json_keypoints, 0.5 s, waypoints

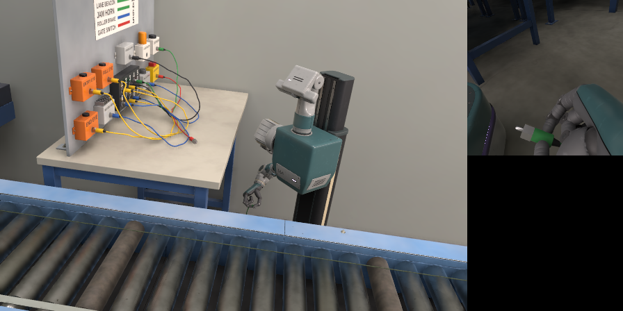R -85 -364 325, 25 65 -71, 93 -37 -1, 2, tips 19 34 106, 19 57 108, 6 45 63, -10 43 56, -22 42 51. Base. Camera 1139 989 1486, -56 -71 -43, -81 58 9
{"arm": {"points": [-115.8, -442.8, 410.8, -95.6, -360.0, 325.6, -74.7, -368.4, 325.3], "thumb": [19.2, 33.7, 106.4], "index": [19.1, 56.8, 107.9], "middle": [6.0, 45.5, 62.7], "ring": [-10.4, 43.1, 55.5], "little": [-21.9, 41.7, 50.9]}, "base": [0.0, 0.0, 0.000]}

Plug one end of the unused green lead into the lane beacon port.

{"arm": {"points": [-116.2, -443.3, 533.9, -94.8, -360.9, 448.7, -76.3, -368.4, 448.4], "thumb": [20.8, 48.8, 97.6], "index": [21.5, 41.8, 98.7], "middle": [6.0, 45.5, 62.8], "ring": [-10.7, 43.5, 55.2], "little": [-21.5, 41.6, 50.9]}}
